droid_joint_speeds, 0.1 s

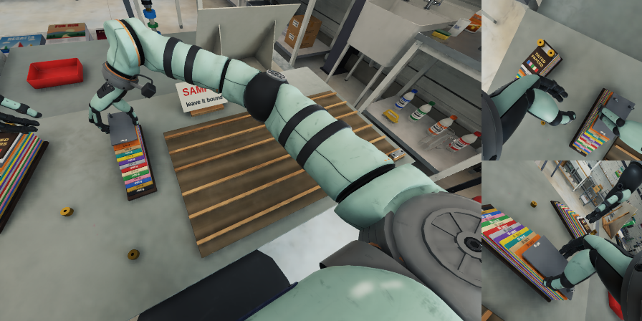R joints 94 22 -59 57 -102 81 113, 587 83 73, 2 0 -100, -4 100 0, 54, tips 15 6 105, 18 72 106, 4 72 106. L joints 133 67 -126 88 -68 74 -98, 571 212 147, -10 -72 -69, -25 -65 72, 30, tips 13 -18 104, 20 -60 106, 5 -61 105. Torso joints 176. Base. Head -26 46. Camera 175 -34 429, 46 -30 -84, -42 -90 9

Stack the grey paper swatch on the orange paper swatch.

[-0.03, 0.00, -0.01, 0.02, -0.01, -0.03, 0.00, 0.52, 0.000, 0.000, 0.000, 0.000, 0.000, 0.000, 0.000, 0.000, 0.000, 0.00, 0.00, 0.00, 0.00, 0.00, 0.00, 0.00, 0.63, 0.000, 0.000, 0.000, 0.000, 0.000, 0.000, 0.000, 0.000, 0.000, 0.000, 0.000, 0.000, 0.00, 0.00, 0.00]
